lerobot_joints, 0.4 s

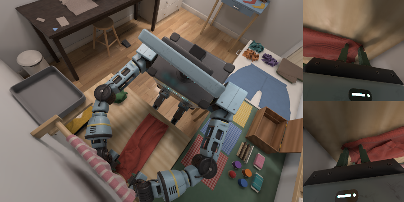R joints 105 15 -86 56 -82 69 -54, 628 -47 780, -4 39 -92, -100 -2 4, 31. L joints 100 17 -77 58 -90 73 -52, 627 68 778, -4 -40 -92, 100 3 -5, 29. Torso joints 372. Base. Camera 616 47 1709, -46 -17 -87, -56 82 14
{"right_j1.pos": 104.8, "right_j2.pos": 14.7, "right_j3.pos": -86.4, "right_j4.pos": 55.8, "right_j5.pos": -81.8, "right_j6.pos": 69.2, "right_j7.pos": -54.2, "right_grip.pos": 29, "left_j1.pos": 100.0, "left_j2.pos": 17.2, "left_j3.pos": -76.7, "left_j4.pos": 58.2, "left_j5.pos": -89.6, "left_j6.pos": 73.5, "left_j7.pos": -51.9, "left_grip.pos": 27, "t1.pos": 372.1, "forward.pos": 0.0, "left.pos": 0.0, "turn_left.pos": 0.0}

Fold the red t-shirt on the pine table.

{"right_j1.pos": 104.5, "right_j2.pos": 14.4, "right_j3.pos": -86.5, "right_j4.pos": 55.3, "right_j5.pos": -81.9, "right_j6.pos": 68.9, "right_j7.pos": -54.5, "right_grip.pos": 29, "left_j1.pos": 99.7, "left_j2.pos": 17.0, "left_j3.pos": -76.8, "left_j4.pos": 57.8, "left_j5.pos": -89.7, "left_j6.pos": 73.2, "left_j7.pos": -52.2, "left_grip.pos": 29, "t1.pos": 372.0, "forward.pos": 0.2, "left.pos": -0.3, "turn_left.pos": 0.0}
